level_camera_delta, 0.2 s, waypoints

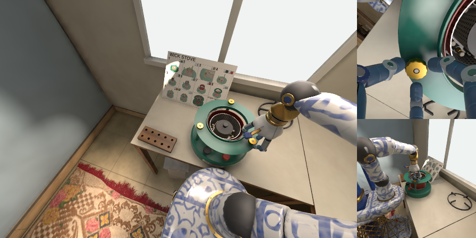R 302 497 233, 2 100 0, 8 0 100, 35, tips 0 -25 146, 22 13 146, -22 13 146. Base. Camera 1514, 0 83 56, 100 1 0

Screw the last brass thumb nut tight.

R500501500499445500499t500502500i499500500m500500500 B500500500
